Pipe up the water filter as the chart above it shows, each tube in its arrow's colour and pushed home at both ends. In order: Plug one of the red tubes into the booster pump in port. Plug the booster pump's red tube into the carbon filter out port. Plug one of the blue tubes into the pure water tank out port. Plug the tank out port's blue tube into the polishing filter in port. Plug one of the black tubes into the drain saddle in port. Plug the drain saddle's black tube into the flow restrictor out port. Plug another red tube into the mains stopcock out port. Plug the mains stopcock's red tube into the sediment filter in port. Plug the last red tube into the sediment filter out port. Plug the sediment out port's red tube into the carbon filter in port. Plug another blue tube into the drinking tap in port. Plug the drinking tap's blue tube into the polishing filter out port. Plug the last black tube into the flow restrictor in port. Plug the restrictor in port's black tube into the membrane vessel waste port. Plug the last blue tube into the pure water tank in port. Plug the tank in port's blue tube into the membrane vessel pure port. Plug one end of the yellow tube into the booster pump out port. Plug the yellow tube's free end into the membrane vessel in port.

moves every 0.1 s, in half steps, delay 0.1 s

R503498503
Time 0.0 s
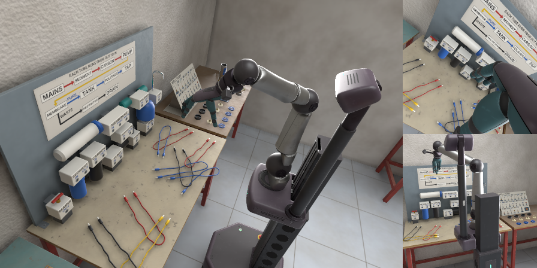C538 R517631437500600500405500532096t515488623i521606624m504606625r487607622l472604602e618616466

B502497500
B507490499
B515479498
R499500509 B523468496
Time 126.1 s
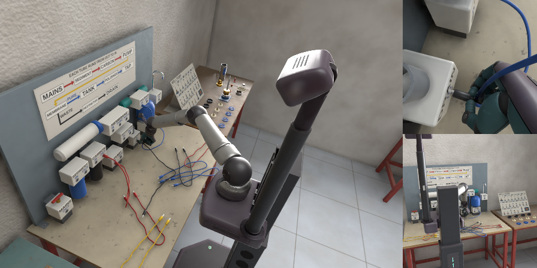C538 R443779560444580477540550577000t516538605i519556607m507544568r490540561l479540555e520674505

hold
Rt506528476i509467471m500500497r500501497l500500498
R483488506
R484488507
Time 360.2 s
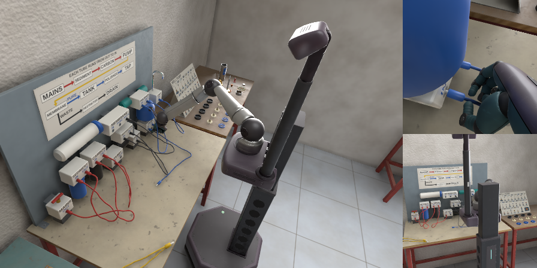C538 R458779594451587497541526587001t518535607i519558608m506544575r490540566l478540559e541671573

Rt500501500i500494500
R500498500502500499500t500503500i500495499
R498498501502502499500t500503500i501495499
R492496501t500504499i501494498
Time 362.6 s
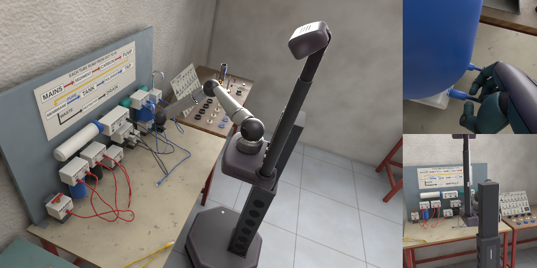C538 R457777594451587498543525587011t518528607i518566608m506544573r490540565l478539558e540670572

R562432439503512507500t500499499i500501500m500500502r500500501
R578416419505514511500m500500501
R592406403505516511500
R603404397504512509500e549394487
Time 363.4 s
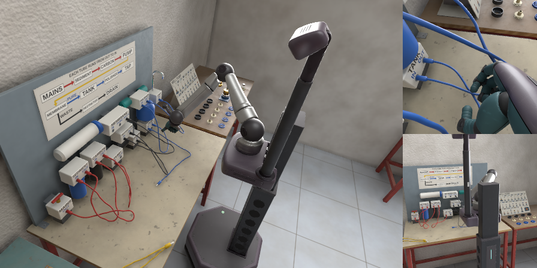C538 R483752568445584507549525583013t518527607i518567608m506544574r490540566l479539559e554641569

R588424370506486495500
R569436357510480493500e491438447
R543454342514470492500e455464444
R520472335516460493500e423488441
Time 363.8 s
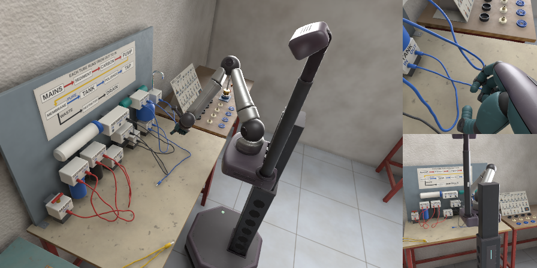C538 R495741548447585506542520588013t518527607i518567608m506544574r490540566l479539559e555630562

R501496333517448494500e400510438
R490514338517438494500e387528435
R485532351516430497500e391542437
R483544370517426499500e399550442
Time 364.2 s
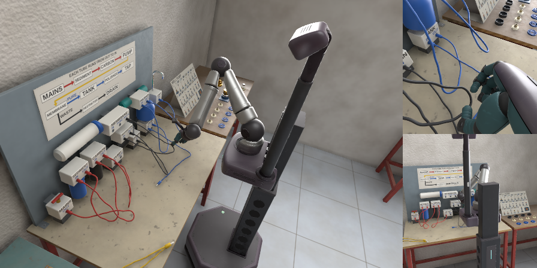C538 R494742523449586499515510598013t518527607i518567608m506544574r490540566l479539559e539633552

R485556388513424501500e413556454
R485564404512422501500
R487570418510422502500
R488576431508422503500
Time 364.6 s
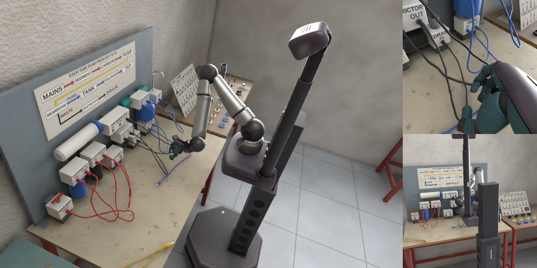C538 R491751507452586485475503597013t518527607i518567608m506544574r490540566l479539559e526641545

R491582445506422504500
R491588456503420503500e474566512
R490596469503420501500e486570526
R494600481501422502500
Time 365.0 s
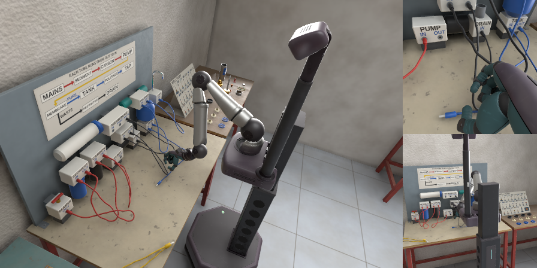C538 R489764498460587469439500579013t518527607i518567608m506544574r490540566l479539559e521651545

R497592493500432500500
R500578500500444500500
R501552502500462500500
hold
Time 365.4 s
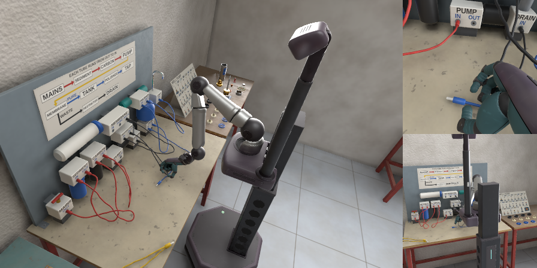C538 R489777497472587459417500555013t518527607i518567608m506544574r490540566l479539559e521660551

hold
R501502502
hold
hold
hold
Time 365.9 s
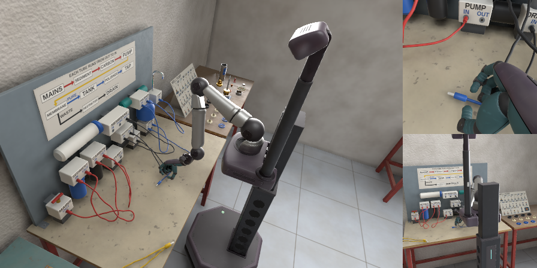C538 R489779497474587457415500552013t518527607i518567608m506544574r490540566l479539559e521661551

hold
hold
R502500504
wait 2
R503498501
hold
R502498499
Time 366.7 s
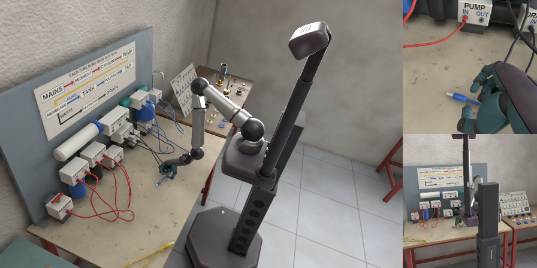C538 R489779497474587457415500552013t518527607i518567608m506544574r490540566l479539559e522661552

hold
R492508497502498499500
R474524490505496498500
R460542485507494497500
R459554483510492493500
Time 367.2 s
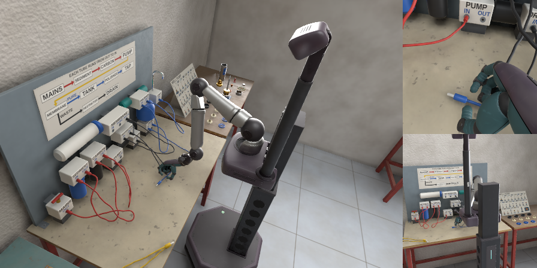C538 R486781496475588459414499551013t518527607i518567608m506544574r490540566l479539559e519662549

R470558487508494494500
R484552494
R495544498504498498500
R500534500
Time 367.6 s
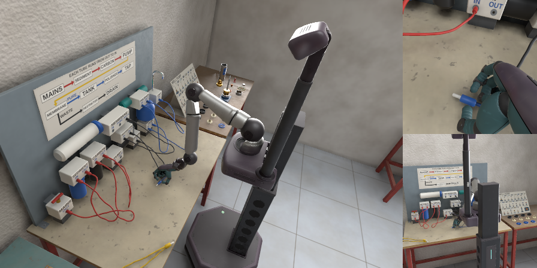C538 R482790495479590461413500548013t518527607i518567608m506544574r490540566l479539559e515668545

R502524499
hold
hold
Rt499499500
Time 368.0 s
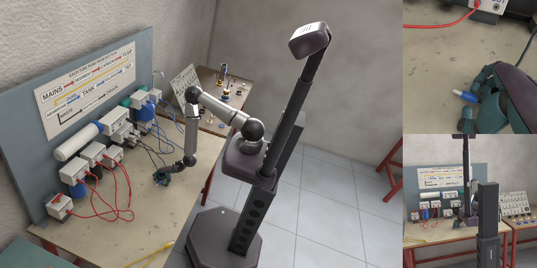C538 R482792495479590462412500548013t518527606i518567608m506544574r490540566l479539559e515670545

Rt499502499i500496499m500500499r500500499l500500499
Rt500506498i501493497m500500497r500500497l500500497
Rt500508498i501492497l501500497
Rt500506499i501495499m500500497r500500497
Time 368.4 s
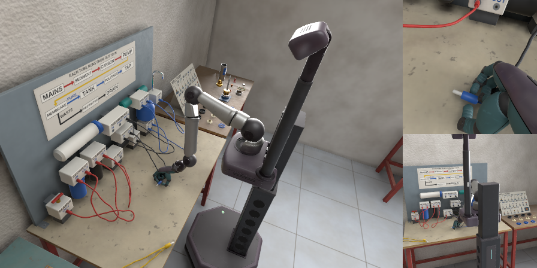C538 R482793495479590462412500548005t518532604i519561605m506544572r490540564l479539557e515670545

Rt499495502i499506502m500500502r500500502l500500502
Rt499492503i498508503r500500502
Rt499491503i498508502m500500502l500500503
Rt499493503i499504502m500500502r500500501l500500502
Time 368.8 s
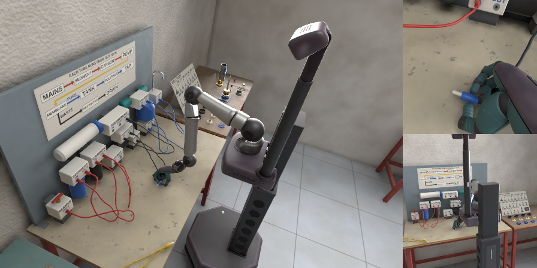C538 R482792495479590462412500548011t518529605i517566607m506544573r490540565l479539559e515670544

Rm500500501
Rt499495502
hold
Rt498496502l501499501
hold
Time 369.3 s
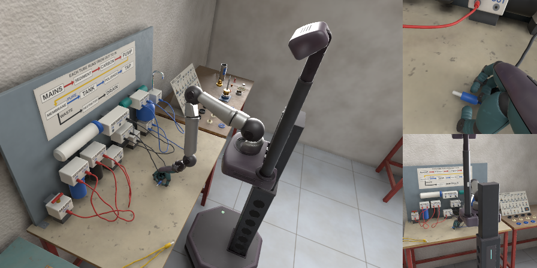C538 R482792495479590462412500548014t518526606i517567608m506543574r490540566l479539560e515670545

Rt498497502l501499500
R504504500500498500500
hold
Rl500500499
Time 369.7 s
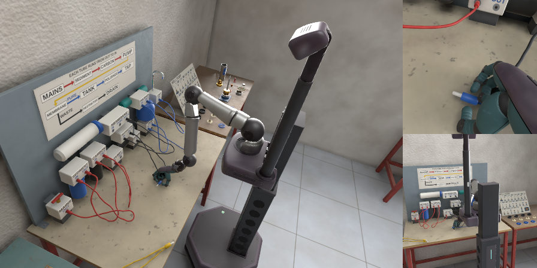C538 R482792495479590462412500548014t518526607i517567608m506543574r490540566l479538561e515670545

R504504500500498500500t498498501
Rt497498501
R504504498498498501500l500501499
R504504498498498501500t497499501i500500501
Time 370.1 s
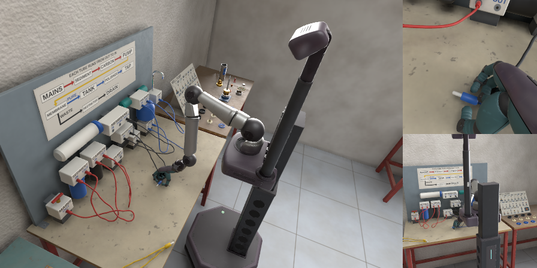C538 R482792495479590462412500547014t518526607i517567608m506543574r490540566l479539560e515670545

Rt497499500
R504504500500498500500
hold
R504498500500500500500
R504488498500504500500t498500499
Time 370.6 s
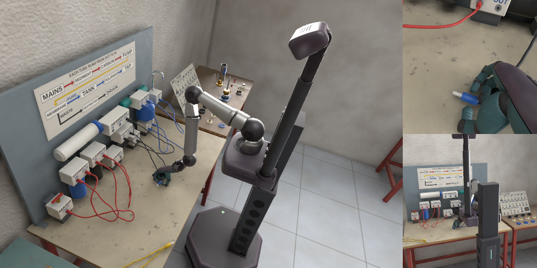C538 R482792495479590461411500546014t517526606i517567608m506543574r490540566l479539559e515670545

R510464493500508500500
R519436485498514501500i500499499
R536398477498526501500t501501501
R550368471498540501500t502501501
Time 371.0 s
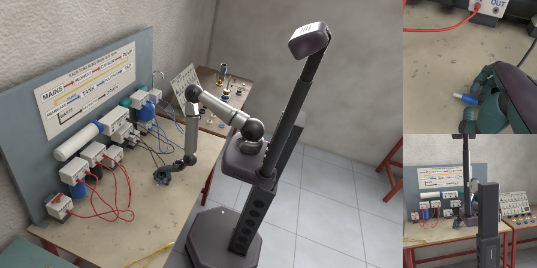C538 R483787494478590462413500550014t515526605i517567608m506543574r490540566l479539559e515664543

R559348471497554503500e515394460
R563338474499564503500e521392455
R557334485499572503500
R546328495499574503500
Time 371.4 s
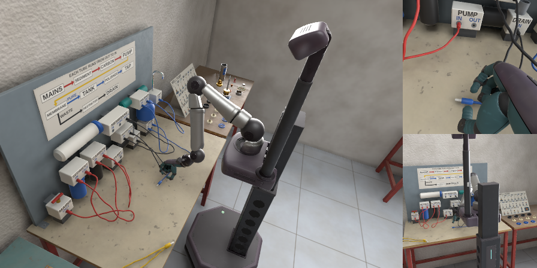C538 R490764490467589468430500572013t517527606i517567608m506543574r490540566l479539559e518647537

R525324506499576503500
R505324515499574503500e593364478
R475330527499572503500e599380490
R449340538497572503500e594406499
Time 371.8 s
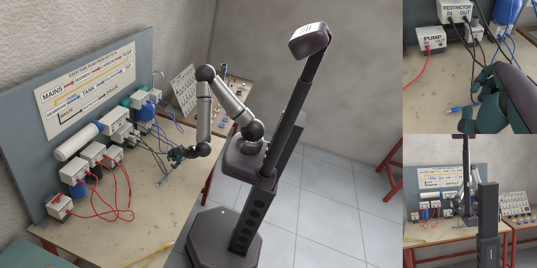C538 R493738491456588483463499593013t517527606i517567608m506543574r490540566l479539559e530627533

R417360550497570503500e569438502
R394382561497568503500e538468501
R374412570499564503500e498502501
R359440577499558503500e468528501
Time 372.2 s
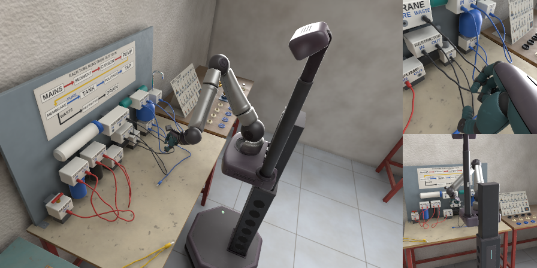C538 R480718499451587500499499600013t517527606i517567608m506543574r490540566l479539559e538620533

R350474581499550503500
R346504583499542503500
R347530580502534504500
R350546576502526504500
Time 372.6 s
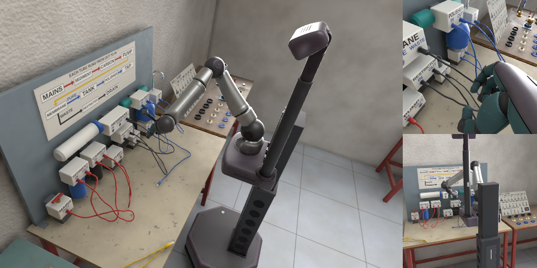C538 R458713511453587512525500597013t517527606i517567608m506543574r490540566l479539559e529628533

R371550565
R398544551503510501500
R436528533
R466514517501502502500
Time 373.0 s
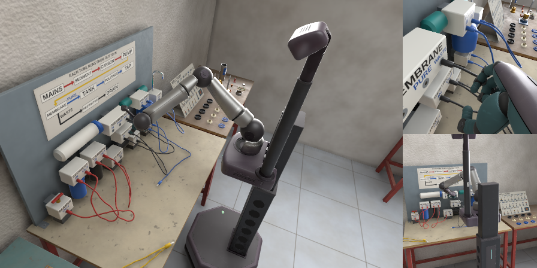C538 R438721521454587517535500594013t517527606i517567608m506543574r490540566l479539559e519640530

hold
hold
hold
hold
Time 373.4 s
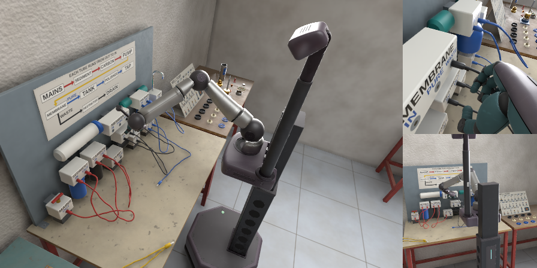C538 R435722522453587518535500594013t517527606i517567608m506543574r490540566l479539559e518641530

hold
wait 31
R527500486500494500500
R551502468500486500500e519478513
R587506445500476500500
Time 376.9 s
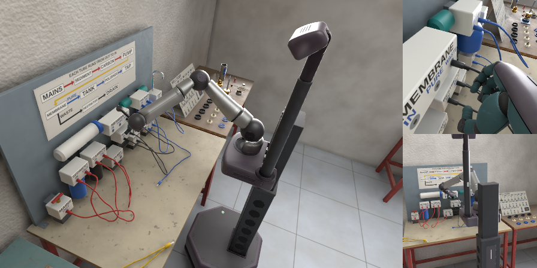C538 R437722521453587517533500594013t517527606i517567608m506543574r490540566l479539559e519640531

R614512431501466502500
R630526424500458500500
R638544422500450500500
R635566430500444500500e525478517
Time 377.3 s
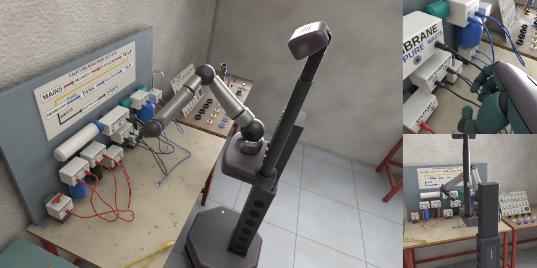C538 R454725509450586507514499599013t517527606i517567608m506543574r490540566l479539559e525632533

R630584437500438500500
R619596448499432498500
R608604458499428498500
R596608470499426498500
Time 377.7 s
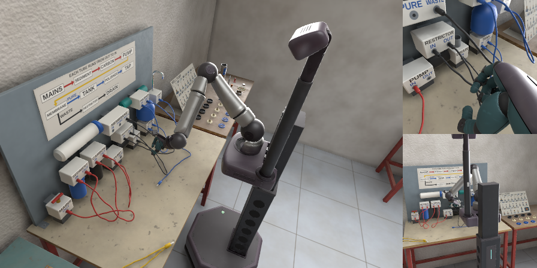C538 R472739500450586491480499598013t517527606i517567608m506543574r490540566l479539559e526633535

R584608477497424499500e481560541
R572610485497424499500e483572554
R561612490497422499500e486584561
R550620495497422499500e489598564
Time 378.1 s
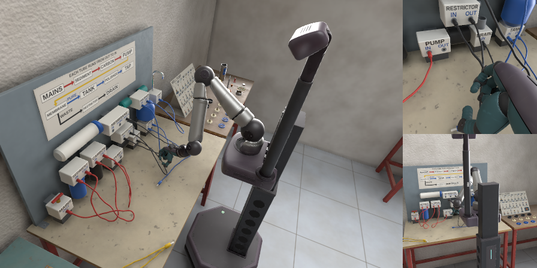C538 R484756497458586472444500583013t517527606i517567608m506543574r490540566l479539559e523643542

R538628501498424501500e491604568
R527620506500436500500e497602561
R517604508500450500500e500590548
R510570507500468500500e501558530
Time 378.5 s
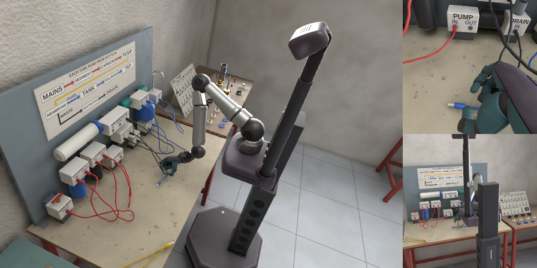C538 R489774496471586459419500558013t517527606i517567608m506543574r490540566l479539559e522658551

R506538504500482500500
hold
hold
hold
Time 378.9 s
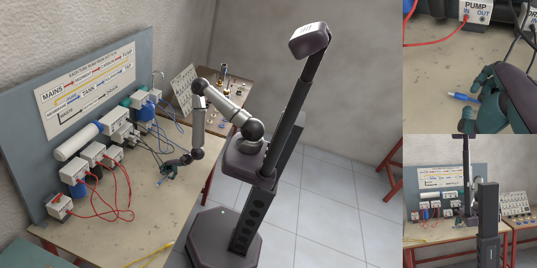C538 R489779497474586457414500552013t517527606i517567608m506543574r490540566l479539559e522662553

hold
R478516495504496498500
R460534489507490497500
R453550488511486495500
R462556489511484495500
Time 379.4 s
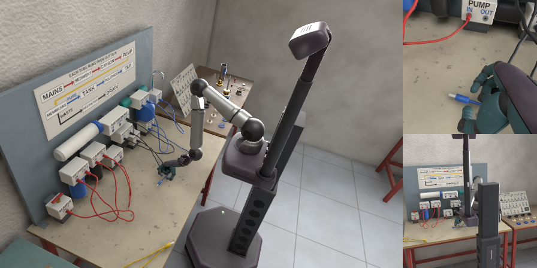C538 R485783496477588458413500548013t517527606i517567608m506543574r490540566l479539559e519663550

R477552493509488496500
R489546496
R497536499
R501528502
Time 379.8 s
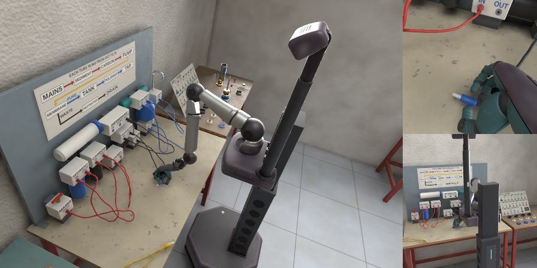C538 R482791495481590461410500544013t517527606i517567608m506543574r490540566l479539559e516668547

R503518501
hold
hold
hold
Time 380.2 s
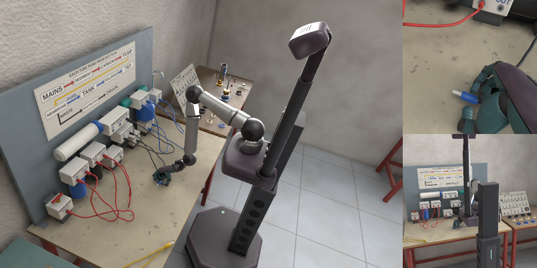C538 R482792495481590461410500544013t518527606i517566607m506543574r490540566l479539559e516670546

Rt500503500i500497500
R502502499t500504500i501495500
hold
R502502499500498500500t499503501i500496501
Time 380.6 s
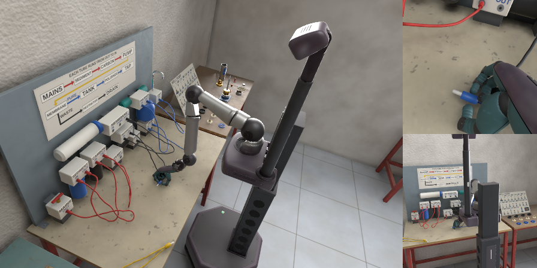C538 R482792495481590461410500544008t518530606i518563607m506543574r490540566l479539559e516670546

Rt499503501i500496501
Ri500496501
R502502499498498501500t500503500i501495500
Rt500503500i501495500
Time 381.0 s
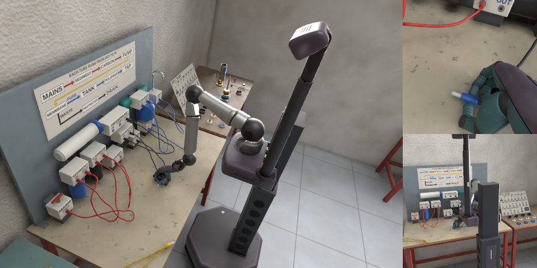C538 R482792495481590461410500543004t518532607i518559608m506543574r490540566l479539559e516670546

R504502498498498501500t500506497i501494496
R504502498500498500500t502519489i504482488m500500497r500501498l500500498
R504502498500496500500t504530478i507473477r500500497
Rt504532476i507472475m500500497l501500497
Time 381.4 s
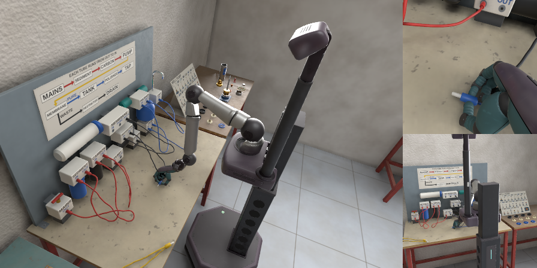C538 R482792495481590460409500542001t518534605i519557607m507544572r490540564l479539558e516670547

Rm500500497r500500497
Ri508471475m500500497r500500497l501501498
Rt505530476m500500497l500500498
Ri508469474m500500497r500500497l500500498
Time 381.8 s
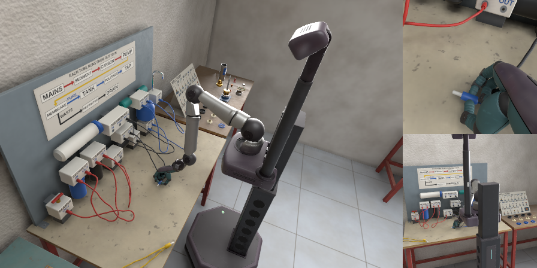C538 R482792495482590460409499541000t518537605i518559607m507544569r490540561l479540555e516670547

hold
Rm500500497r500501497l500501498
hold
R500494500m500500497r500501498l500501498
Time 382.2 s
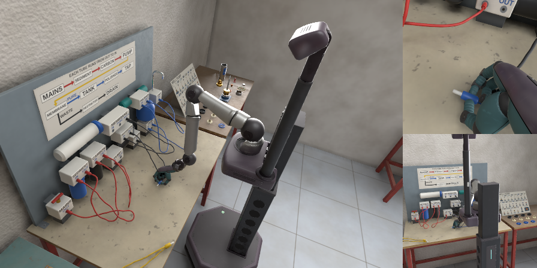C538 R482792495482590460409499541000t519537605i518559607m507544565r490541558l479541553e516670547

R502484499
R507460492500504500500
R518430485499512503500t504528477i508469475m500501499r500501499l500501498
R531394475499528503500t503525481i507472479m500501498r500501498
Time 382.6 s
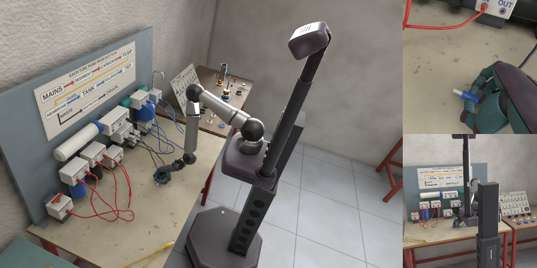C538 R483788494481590461409499542000t519538605i518559607m507544563r490541557l478541552e516666546

R546364470498544501500t502521485i506474483m500501497r500501497l500501498
R555348471498558501500t502518489i505478487l500501498
R560342477498568501500t502519488i505477486m500501499r499501499l500500499e522386446
R553338487499574503500t503522484i506475482m500501501r499502500e533382448
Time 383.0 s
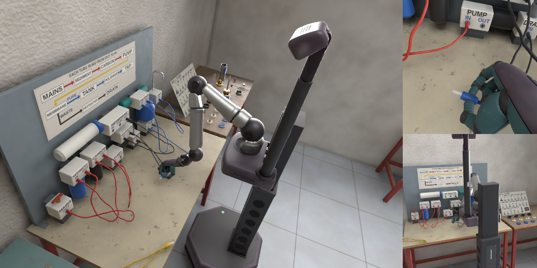C538 R489767490471589466423499564000t519536606i518558608m507545560r490542554l478543549e518650539

R543334498499578503500t503526480i507473479r499501501l500500501e551374453
R525328506499578503500t504529477i508472476m500500502e575362457
R506326517499578503500t504531474i508470472r500500501l501500501e594362466
R477330528497578503500e604376477
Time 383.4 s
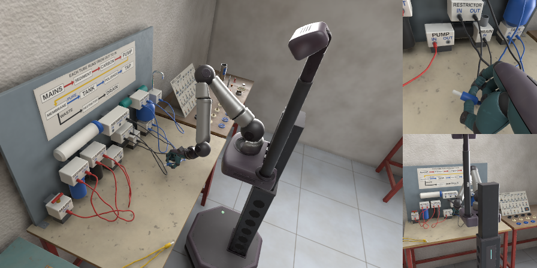C538 R492742491458588480455499589000t518537606i518558608m507546562r490543555l478543550e527630533

R449340538497576503500e596400485
R419358550497574503500e569436493
R396380560497572503500t505528476e533470496
R374410570497568503500e493506499
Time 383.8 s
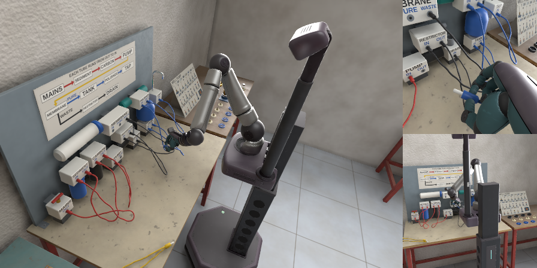C538 R482719498451587497492499600000t518538605i518560607m507545563r490543556l478542550e540618531

R359440577499562503500e461534500
R350476581499554503500
R346506583501544502500
R347532580501534502500
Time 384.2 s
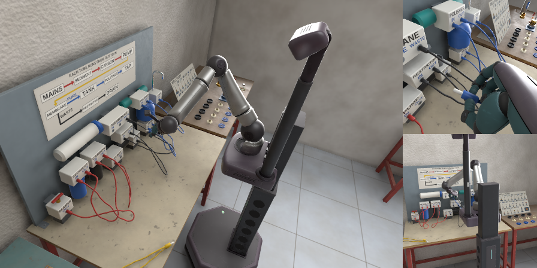C538 R460713510452587511522500597000t518538605i518560607m507545563r490543556l478542550e532624531

R352546576501526502500
R373548564501518502500
R400542550502512504500
R437528531
